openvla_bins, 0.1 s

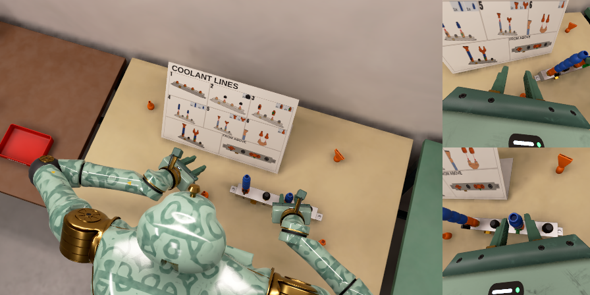R 210 159 1622, 5 -37 93, 100 5 -4, 34. L -75 51 1618, 55 -25 80, 70 66 -27, 34. Base. Camera 1663, -1 -38 -93

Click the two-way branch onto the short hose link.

128 131 118 128 128 128 78 128 128 128 128 128 128 78 128 128 128
